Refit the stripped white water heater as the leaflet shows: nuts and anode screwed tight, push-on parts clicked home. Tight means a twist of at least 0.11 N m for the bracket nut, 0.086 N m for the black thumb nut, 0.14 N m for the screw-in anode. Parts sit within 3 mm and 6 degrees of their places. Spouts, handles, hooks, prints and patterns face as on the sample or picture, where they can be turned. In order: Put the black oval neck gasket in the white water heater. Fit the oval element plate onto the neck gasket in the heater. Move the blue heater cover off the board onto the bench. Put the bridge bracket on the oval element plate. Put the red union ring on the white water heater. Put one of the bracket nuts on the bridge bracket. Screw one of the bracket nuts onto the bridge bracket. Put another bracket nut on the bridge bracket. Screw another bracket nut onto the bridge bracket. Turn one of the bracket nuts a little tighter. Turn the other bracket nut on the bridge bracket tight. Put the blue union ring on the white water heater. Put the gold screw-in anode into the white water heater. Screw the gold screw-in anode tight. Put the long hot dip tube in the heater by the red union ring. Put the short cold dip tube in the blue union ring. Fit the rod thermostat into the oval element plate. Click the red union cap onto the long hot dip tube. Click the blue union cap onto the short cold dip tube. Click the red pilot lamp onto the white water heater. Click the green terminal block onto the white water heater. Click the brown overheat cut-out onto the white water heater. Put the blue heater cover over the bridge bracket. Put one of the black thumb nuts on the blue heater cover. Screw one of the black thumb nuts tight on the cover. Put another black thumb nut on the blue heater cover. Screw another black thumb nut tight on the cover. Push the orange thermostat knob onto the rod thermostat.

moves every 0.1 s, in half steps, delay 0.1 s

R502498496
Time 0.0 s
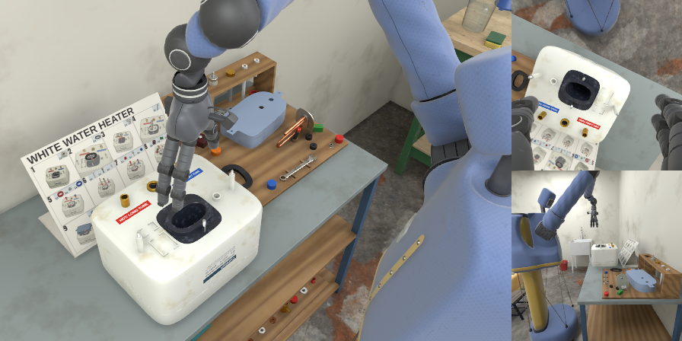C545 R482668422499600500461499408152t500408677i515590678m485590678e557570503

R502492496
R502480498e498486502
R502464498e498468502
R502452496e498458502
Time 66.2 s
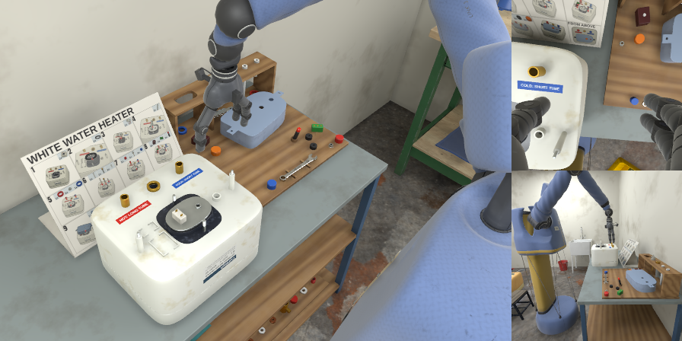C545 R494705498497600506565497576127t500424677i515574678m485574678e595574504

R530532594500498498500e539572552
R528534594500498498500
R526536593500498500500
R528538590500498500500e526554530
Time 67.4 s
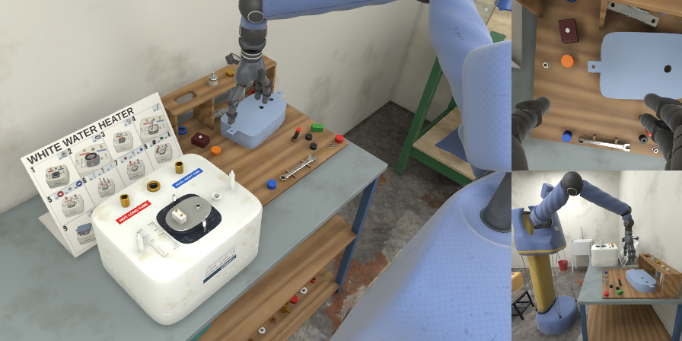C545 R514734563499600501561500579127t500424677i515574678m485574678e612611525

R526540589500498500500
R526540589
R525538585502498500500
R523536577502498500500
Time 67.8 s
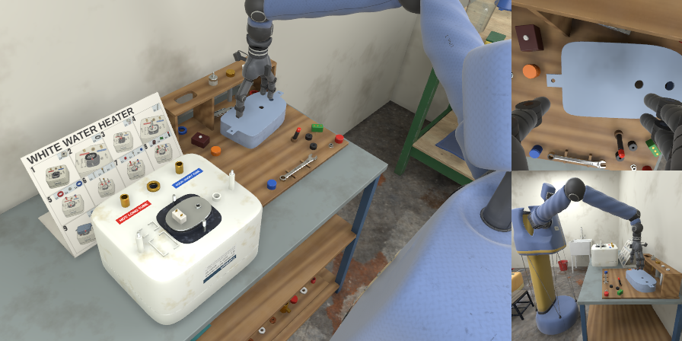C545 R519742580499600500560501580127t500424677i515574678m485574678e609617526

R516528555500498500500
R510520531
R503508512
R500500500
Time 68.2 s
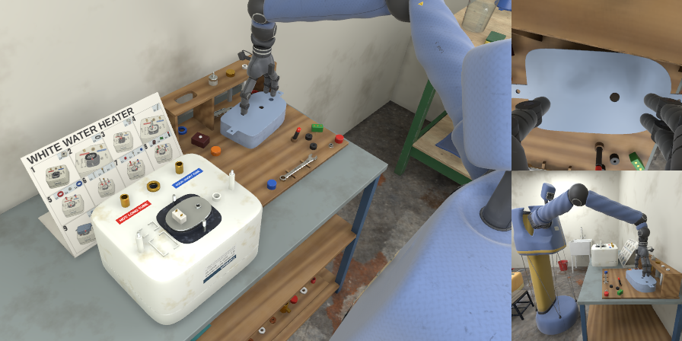C545 R522749592499600499559501581127t500424677i515574678m485574678e605623527

hold
hold
R498514496
R498532496502500500500
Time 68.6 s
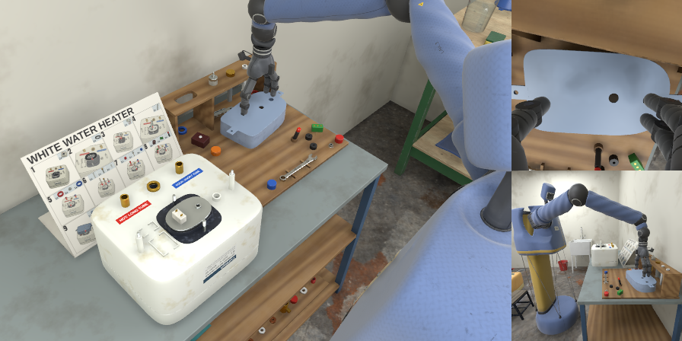C545 R522749592499600500559501581127t500424677i515574678m485574678e605623527

R500534496
R500524496
R504512494
R509506489
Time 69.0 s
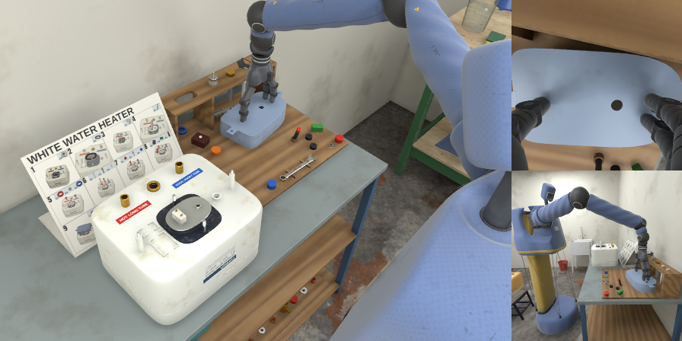C545 R522756591499600501559500581127t500424677i515574678m485574678e604627528

R517504483
R521502477500500500500
R524502474
R525498476
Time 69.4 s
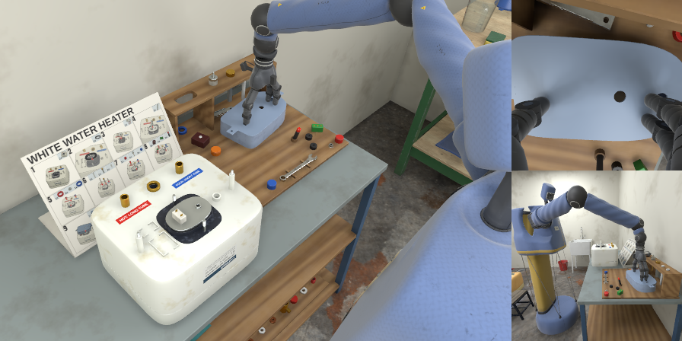C545 R525756588499600502559499581129t500424677i515575678m485575678e608626528

R517484483
R507468492t500501500
R498456496
R496458498
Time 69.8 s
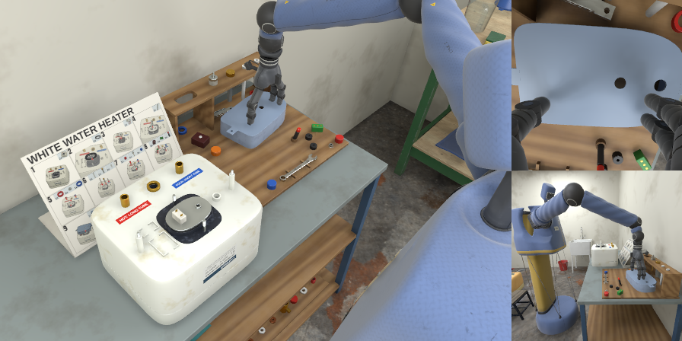C545 R528752586499600501559500581127t500425677i515575678m485574678e614623528

R498472498
R500488498
hold
hold
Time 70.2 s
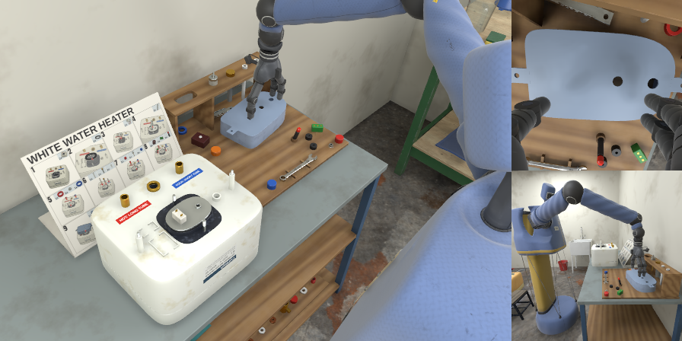C545 R527748586499600501559500581127t500425677i515575678m485574678e614621528

R500512496
R500524496
R500530498
R500524498
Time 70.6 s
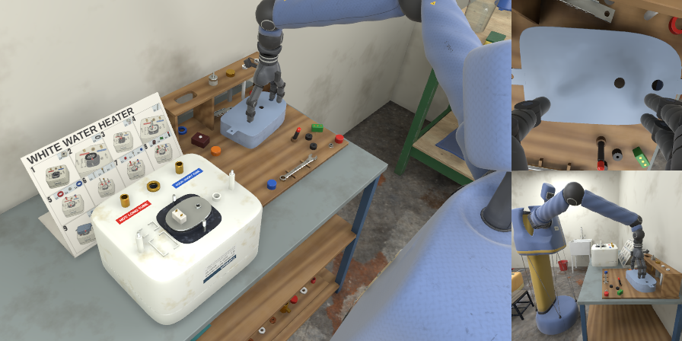C545 R527753586499600501559500581127t500425677i515575678m485574678e612624529

R500512496
R502502496
hold
hold
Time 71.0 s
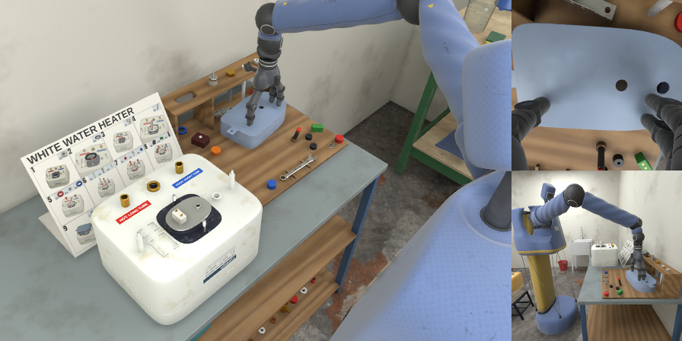C545 R527755586499600501559500581127t500425677i515575678m485574678e612625529

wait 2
R500498498
R500502498
R500506496
R500508496
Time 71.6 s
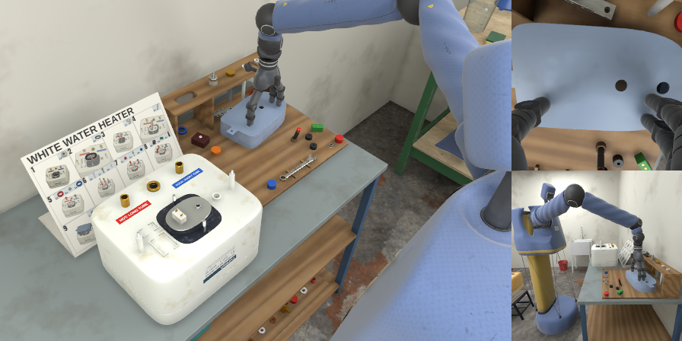C545 R527756586499600501559500581127t500425677i515575678m485574678e612626529

R500496498
hold
hold
hold
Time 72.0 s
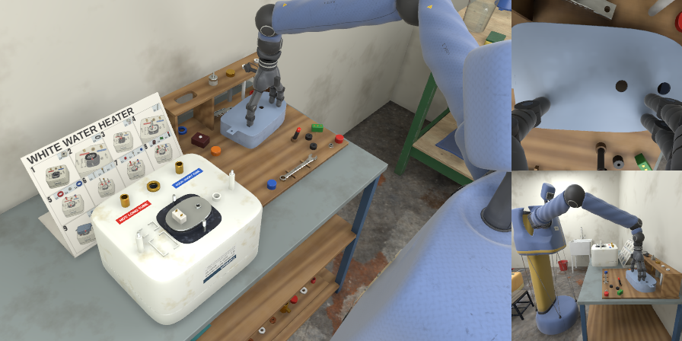C545 R527756586499600501559500581127t500425676i515575678m485574678e612626529

hold
hold
R507496488
R517496479
R521498477
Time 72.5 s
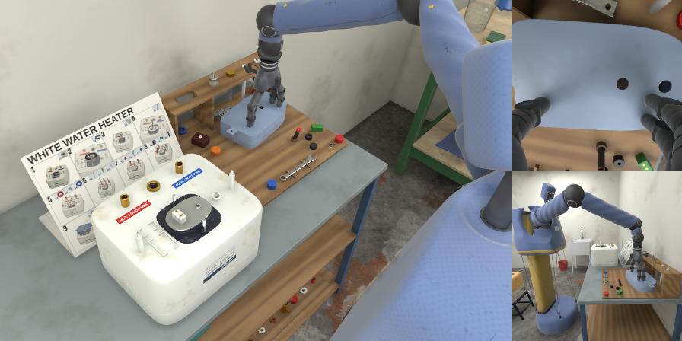C545 R529756585500600501559499581127t500425676i515575678m485574678e615625529

R521498477
R521498477
R519494479
R511478485
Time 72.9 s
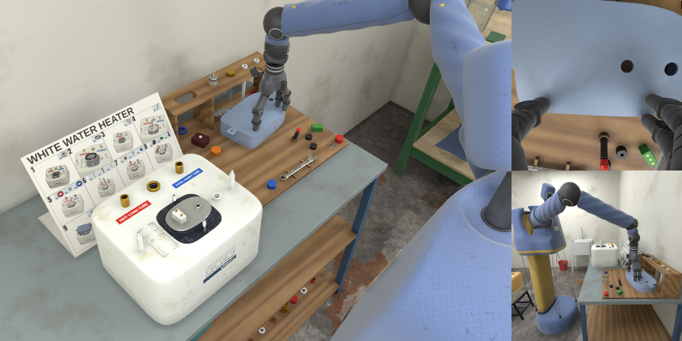C545 R533756581499600501559499581127t500425676i515575678m485574678e619625529

R504462494
R500456496
R500462496
R500476498
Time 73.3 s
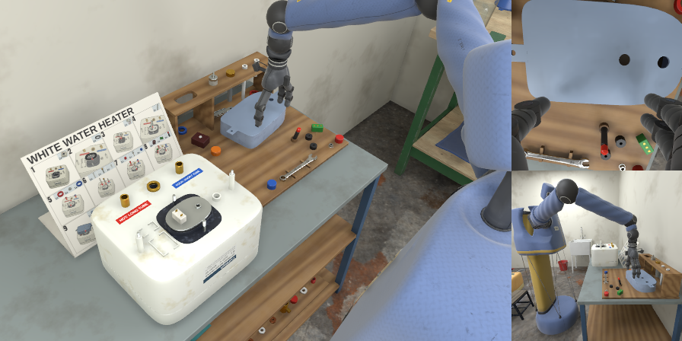C545 R534750580499600501559500581127t500425677i515575678m485574678e623621529

hold
hold
hold
R490498507
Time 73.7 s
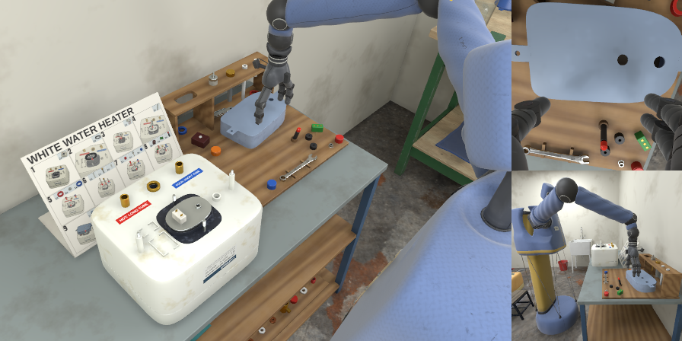C545 R534748580499600501559500581127t500425677i515575678m485574678e623620529

R479498517
R466502526
R462502533
R460504535
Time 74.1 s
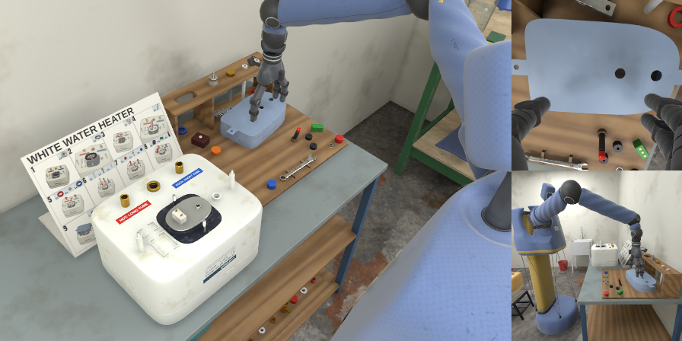C545 R528749586499600500559500581127t500425677i515575678m485574678e614622528

R466508530
R475514522
R485520511
R492522505
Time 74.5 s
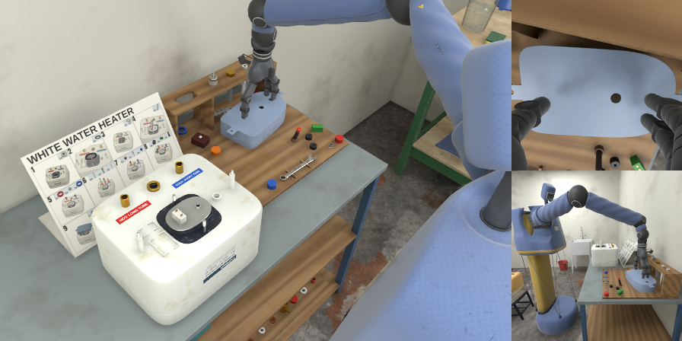C545 R522753591500600500559500581127t500425677i515575678m485574678e605626528

R496520500
R500512498
hold
hold
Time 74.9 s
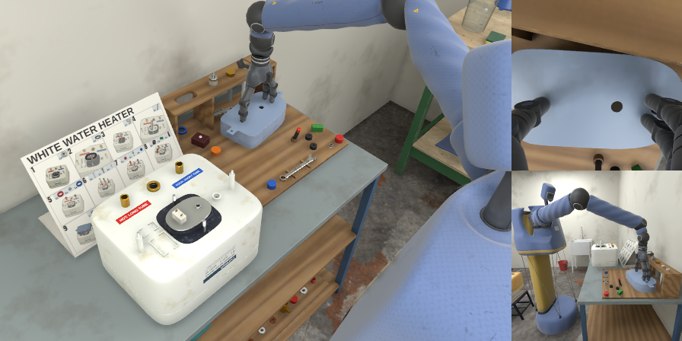C545 R522756592499600501559500581127t500425677i515575678m485574678e604628528

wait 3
R502494498
hold
R500494496
hold
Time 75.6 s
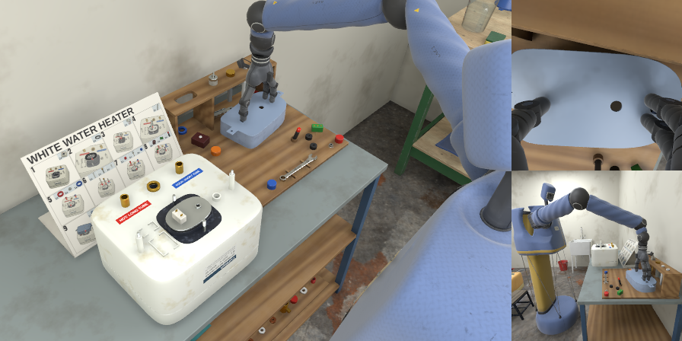C545 R522756592499600501559500581127t500425677i515575678m485574678e604628528

hold
R500500498
R500504498
R500506496
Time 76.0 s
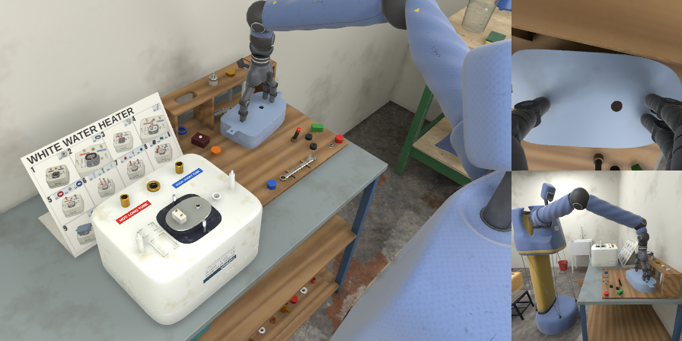C545 R522756592499600501559500581127t500425677i515575678m485574678e604628528

R500506496
hold
R502506498t500499500
R504508496
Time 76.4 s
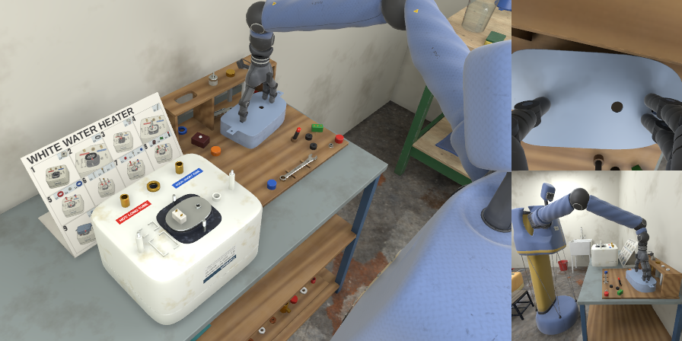C545 R521756592500600501559499581127t500425676i515575678m485575678e603629528

R507508492
R511506485
R517506481
R521506479
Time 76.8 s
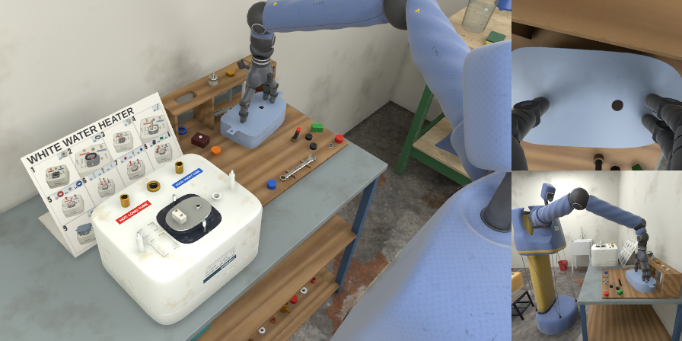C545 R522756591499600501559499581129t500423676i515575678m485576678e605628528

R525506476i500499501
R523506477t500502501i500498501m500498501
R519506479m500497501
R513506485
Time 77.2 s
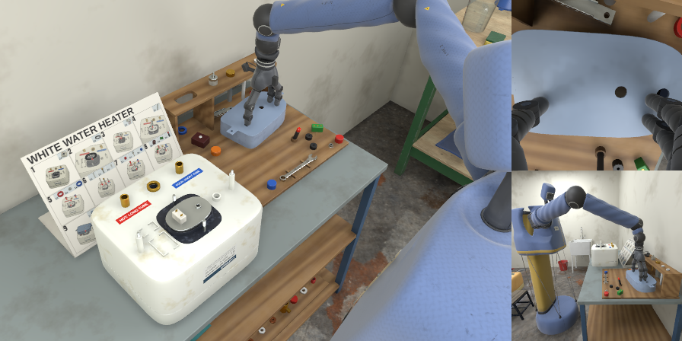C545 R526756587499600502559499581131t500423676i515576678m485576678e612627529

hold
Rt500507501i500495501m500494501
Rt500512502i500491502m500491502
Rt500515502i500489502m500488502
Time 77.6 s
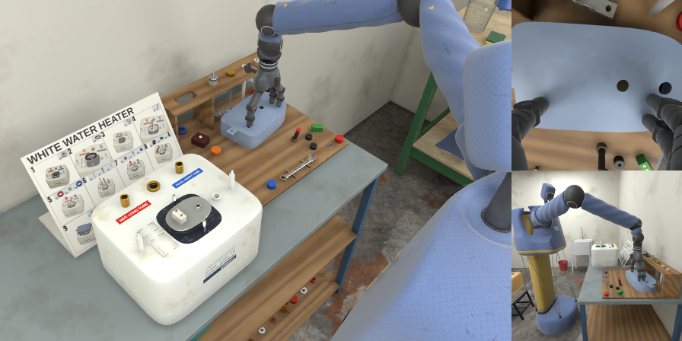C545 R527756586499600501559499581129t500424677i515575678m485575678e613627529

R502502496m500490502
R500492496500500502500t500508501i500494501m500493501
R486486495502500506500t500501500i500498500m500499500
R467484492505500514500t500496499i500502499m500502499
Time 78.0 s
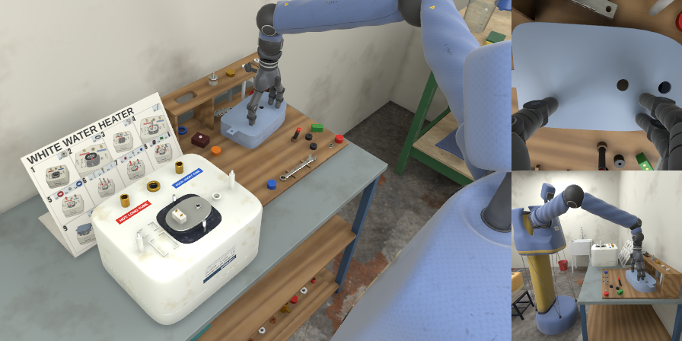C545 R527756586498600501559500581109t500436678i515567680m485566680e614626529

R453484487505498520500t500489498i500508498m500508498
R451488487505498522500m500507499
R467492492505500514500i500505499
hold
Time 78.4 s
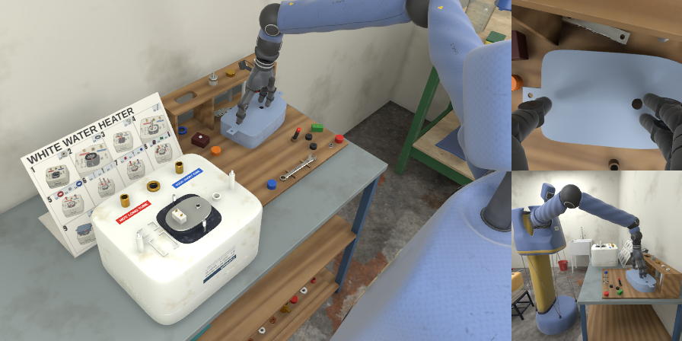C545 R517753584486599505558504581125t500425677i515573678m485573678e619627530

R498496498500500502500
hold
hold
R490496497502500504500
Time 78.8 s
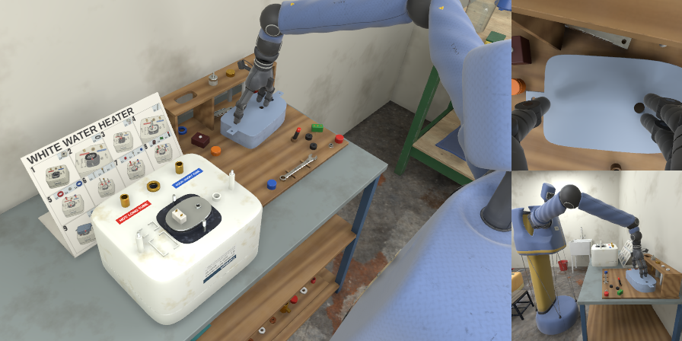C545 R517753584485599505558505581127t500424676i515574678m485574678e620628530

R476496498505500510500
R478498497505500510500
R490502497
R498502496
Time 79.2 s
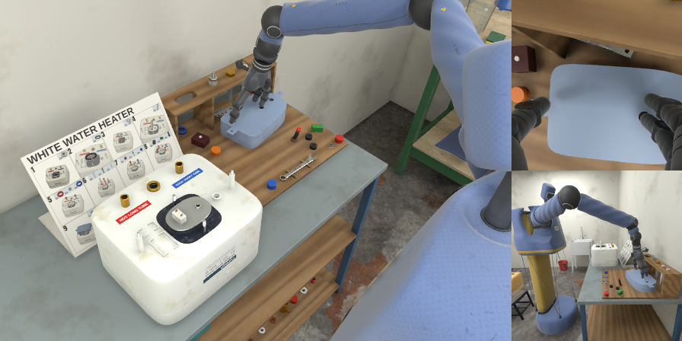C545 R513753584479598507558506581127t500424676i515574678m485574678e621629530

hold
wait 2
R500498498
R500500498
R500502498
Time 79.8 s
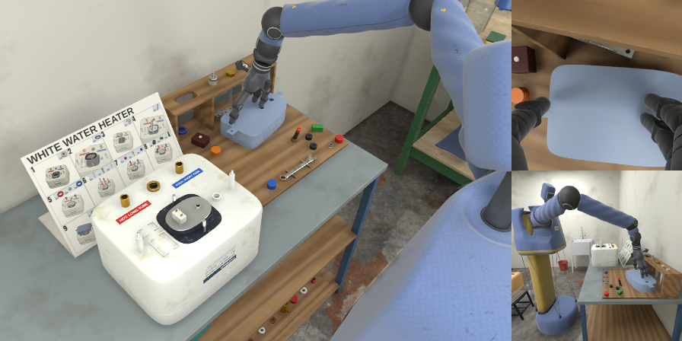C545 R513754584479598508558506581127t500424676i515574678m485574678e621629530

R500502498
R500502496
R502502494
R509502487
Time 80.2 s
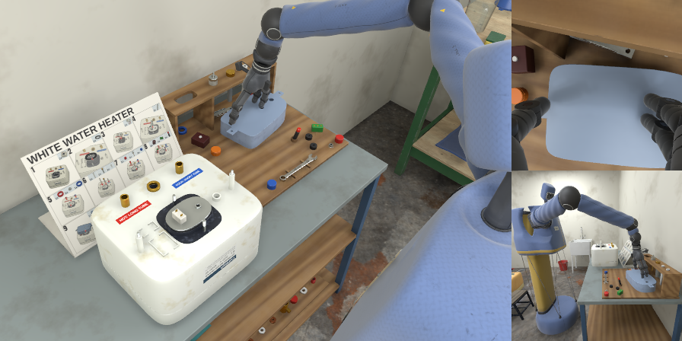C545 R513755584480598508558505581127t500424676i515574678m485575678e621630530

R515502483
R519498479
R522502475
R522504475
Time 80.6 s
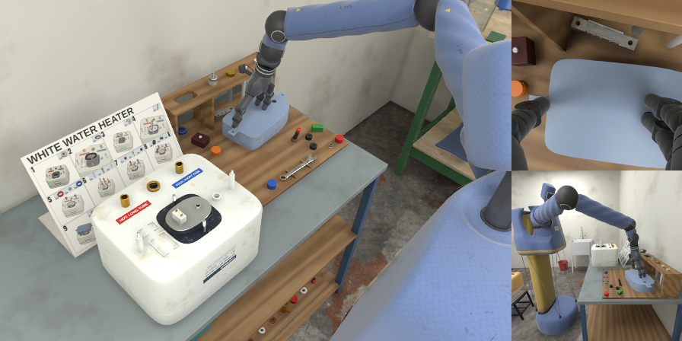C545 R517756580479598508558505581128t500424676i515574678m485575678e626630530

R520504475m500499500
R515504481
hold
hold
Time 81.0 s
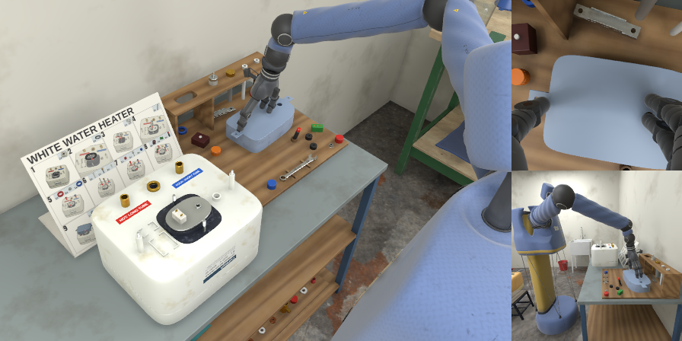C545 R520756577480598509558505582128t500424676i515575678m485575678e630629530

R500484498m500498501
R500468500496504502500
R500466502496516502500
R504476504494532498500t500496500i500504500m500504500
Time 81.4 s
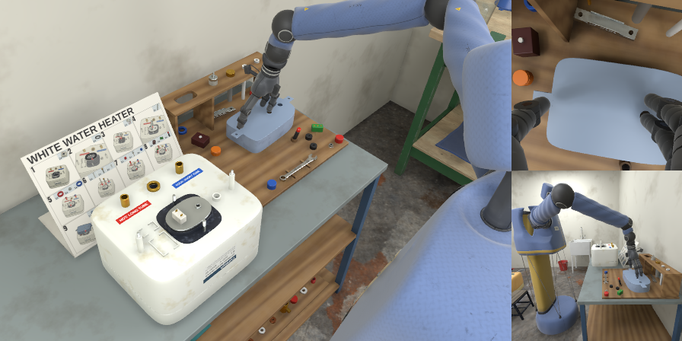C545 R520752578479598508562506578127t500424676i515574678m485574678e631628530

R506486504494546496500t500488500i500512500m500513499
R504492504492554497500t500486501i500515500m500515500
R506496506492556497500i500511500m500512500
R508496505492556499500t500495500
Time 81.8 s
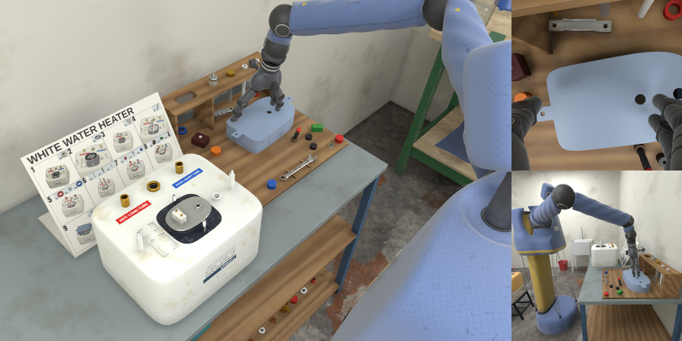C545 R521750579484598509584509554152t500411677i515588678m485588678e630629530

R508496503494558496500e480510501
R508496505494558496500
R506494506492556497500
R510498505492556497500
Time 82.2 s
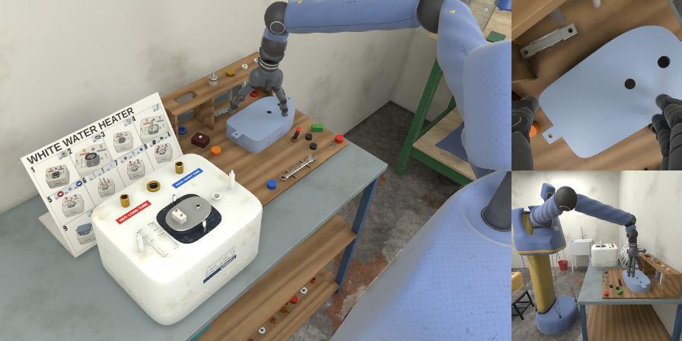C545 R523750581490599508599509508152t500408677i515591678m485591678e626632531

R508498507492558497500
R508498505492558497500
R508496505494556496500
R508496505494554496500
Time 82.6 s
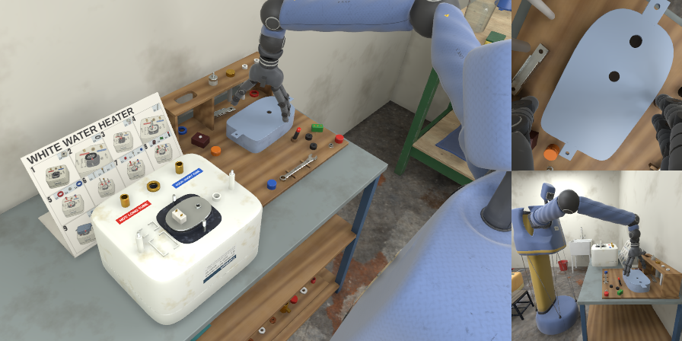C545 R525750583495600505595507469152t500408677i515591678m485591678e624634531

R506498506492552497500e474512500
R504500504494548496500e472502498
R504508502496532498500e478502499
R504514500498514500500e484502499
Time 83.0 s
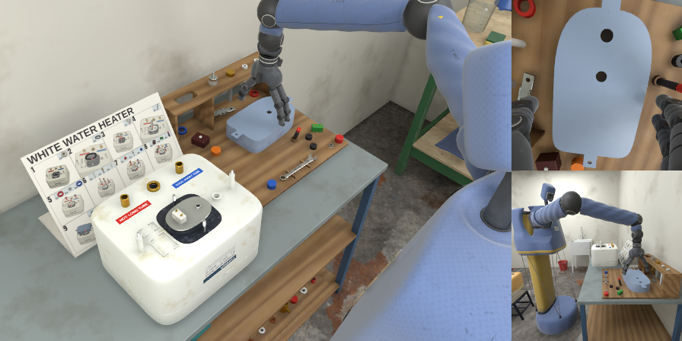C545 R526751584498600502577503437152t500408677i515591678m485591678e620636531

R504510498500504500500
R500502498
hold
hold
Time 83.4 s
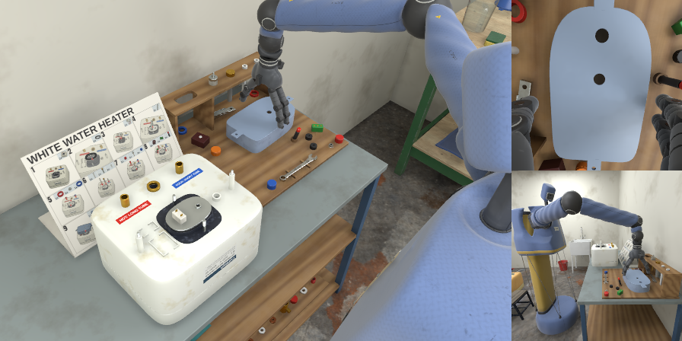C545 R527753585498600501575502434152t500408677i515591678m485591678e619635531

hold
R502512496500500498500
R504526496
R504532498498498498500
R502528498
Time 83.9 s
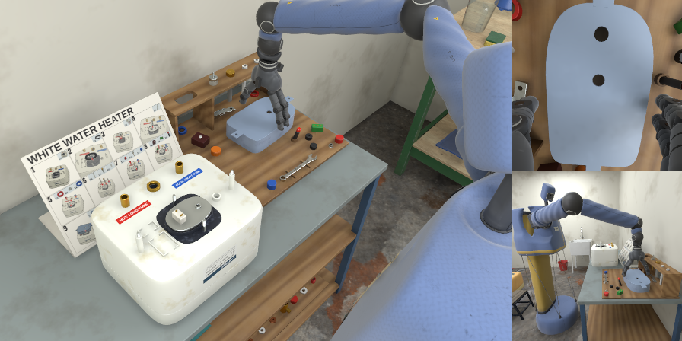C545 R527757585499600501575501434152t500408677i515591678m485591678e618637531

R500524498
R500520496
R500510496
hold
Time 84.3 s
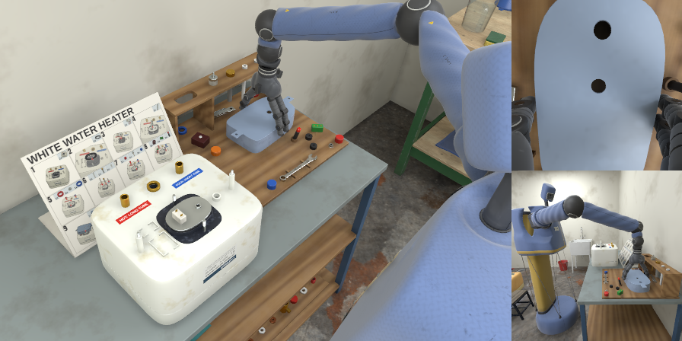C545 R528763585499600500576500435152t500408677i515591678m485591678e616640531

hold
Ri500495500m500496500
Rm500495500
Ri500495500
Ri500495500m500496500
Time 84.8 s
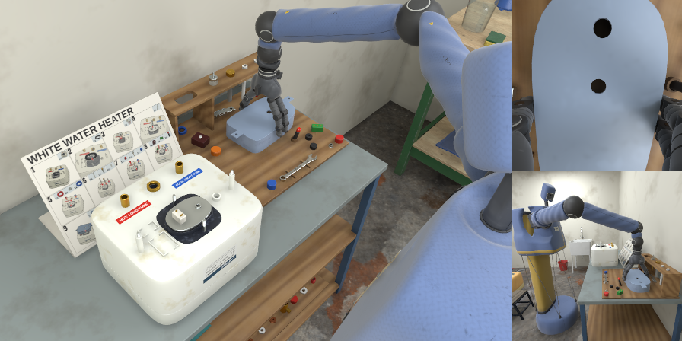C545 R527764585499600500576501435152t500408676i515586678m485587678e616641531

Ri500499500m500501500
Rt500506502i500497501m500498501
Rt500511504i500494502m500494502
Rt500514505i500490503m500490503
Ri500490503
Ri500489503m500491503
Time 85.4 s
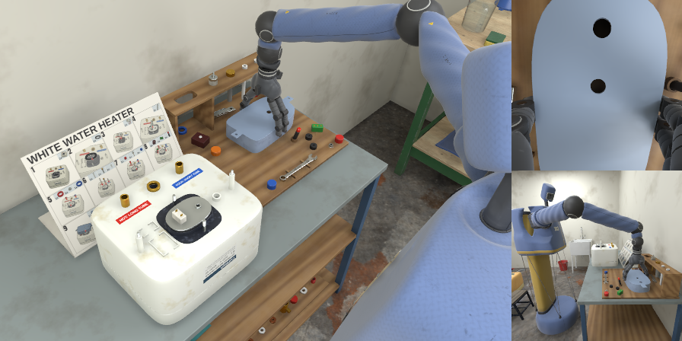C545 R527763585499600500576501435151t500411678i515584678m485584679e616641531

Rm500491502
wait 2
R502492498
R502484498
R500470498
R500456496
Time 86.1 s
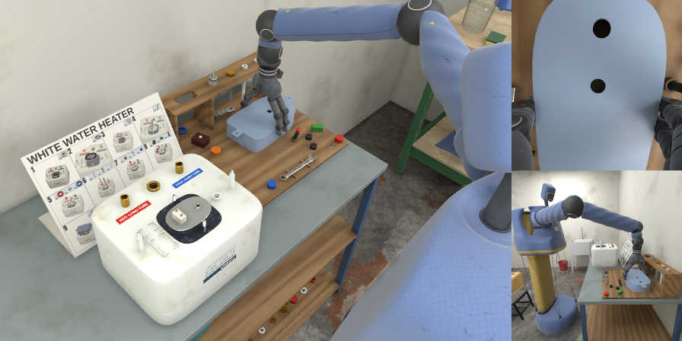C545 R528762585499600500576501435151t500411678i515584678m485584679e617640531

R502442494
R509436487
R524438472
R543448453500502498500
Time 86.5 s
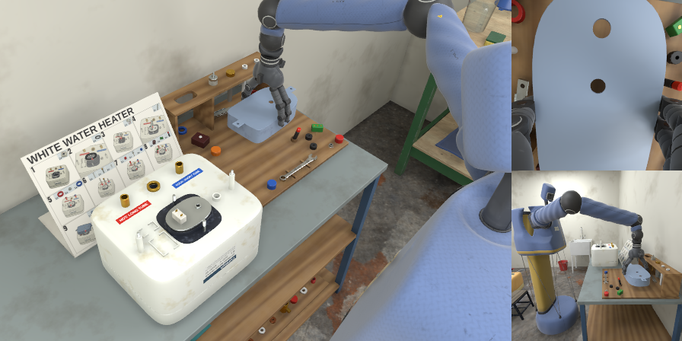C545 R530749582499600500576501435151t500411678i515584678m485584679e623633531

R556460436e572476497
R563474424e576466493
R567484418498502500500e576472491
R567492416e578492491
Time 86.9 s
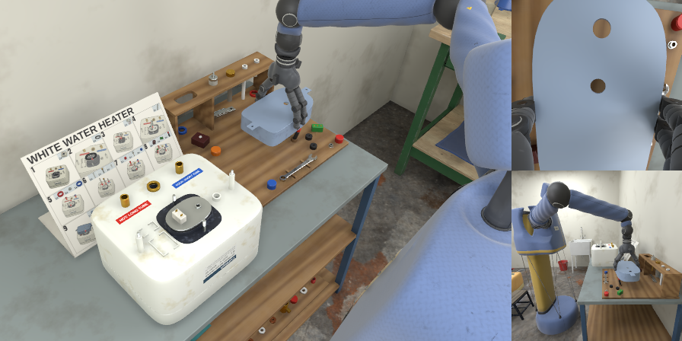C545 R541744570499600501575501434151t500411678i515584678m485584679e636628530

R565494416498502500500e581500489
R565498416
R565500416498502498500
R565504414498504498500
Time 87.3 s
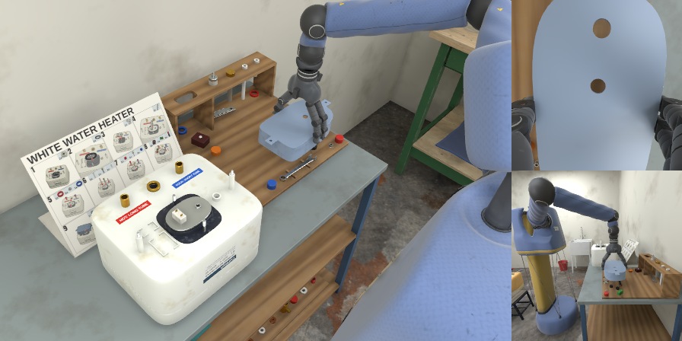C545 R557744550499600501574501432151t500411678i515584678m485584679e659627527

R563508414e569518486
R563514416e567518484
R559524418498502500500e561524484
R555536420e553528485
